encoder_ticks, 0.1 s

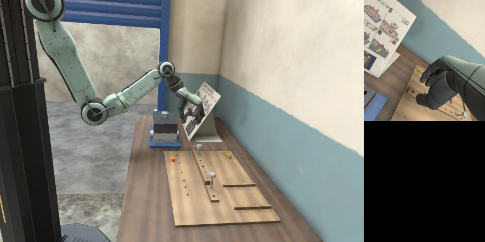R joints -33 14 113 -10 -92 14, 552 291 977, -1 0 -100, 96 28 -1, 33, tips 19 30 149, 30 82 150, 8 82 150, -13 48 79. Torso joints 703. Base. Camera 748 -782 1343, -20 92 -32, 97 23 7
1669,2209,3332,1934,1006,2202,33,19,30,149,30,82,150,8,82,150,-13,48,79,703,0,0,2048

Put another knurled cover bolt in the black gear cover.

1759,2213,3281,2015,1072,2090,33,20,29,148,30,82,150,8,82,149,-13,48,79,703,0,0,2048
